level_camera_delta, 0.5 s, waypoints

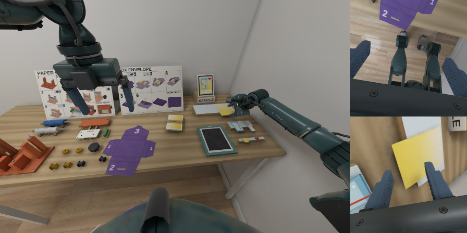R 335 423 563, -9 79 61, -8 -62 78, 48. L -182 188 259, 0 100 0, 99 0 11, 110. Base. Camera 501, 0 64 77, 100 0 0

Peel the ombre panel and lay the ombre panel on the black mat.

R508536530501500500500 L500500500 B500500500
